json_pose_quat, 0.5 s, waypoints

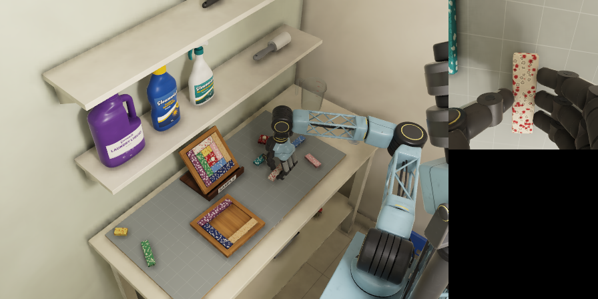R 587 -318 77, 0 -1 -100, -100 5 0, 24, tips 0 -23 174, 30 23 178, 0 24 178, -30 24 177. Base. Camera 25 853 1494, 41 -57 -71, -83 -56 -3
{"arm": {"position": [0.587, -0.318, 0.077], "rotation": [0.001, 0.688, -0.726, 0.003], "gripper": 0.024, "thumb": [0.000, -0.023, 0.174], "index": [0.030, 0.023, 0.178], "middle": [0.000, 0.024, 0.178], "ring": [-0.030, 0.024, 0.177]}, "base": [0.000, 0.000, 0.000]}

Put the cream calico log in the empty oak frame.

{"arm": {"position": [0.598, -0.223, 0.090], "rotation": [-0.010, 0.450, -0.893, 0.008], "gripper": 0.009, "thumb": [0.000, -0.012, 0.170], "index": [0.030, 0.016, 0.176], "middle": [0.000, 0.017, 0.176], "ring": [-0.030, 0.018, 0.176]}}
